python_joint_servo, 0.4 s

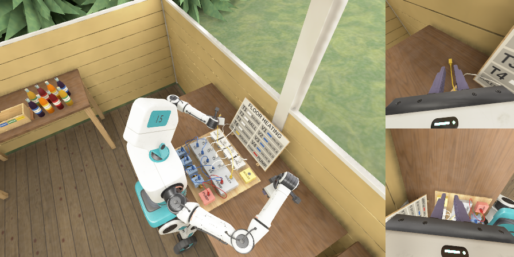R joints 101 62 -83 83 -74 101 114, 487 -356 241, 1 24 -97, -100 0 -1, 27. L joints 77 36 -92 98 34 -100 -68, 586 294 94, 50 55 -67, 76 -65 2, 27. Torso joints 346. Base. Camera 28 -599 1383, 22 56 -80, 88 -46 -8
right.servo_j([1.756, 1.079, -1.445, 1.440, -1.288, 1.765, 1.998])
right.gripper.move(0.027)
left.servo_j([1.348, 0.631, -1.602, 1.713, 0.590, -1.742, -1.192])
left.gripper.move(0.027)
torso.move(0.346)
base.move(0.000, 0.000, 0.000)

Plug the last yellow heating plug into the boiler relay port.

right.servo_j([1.755, 1.080, -1.444, 1.440, -1.287, 1.764, 1.997])
left.servo_j([1.342, 0.603, -1.629, 1.689, 0.553, -1.746, -1.193])
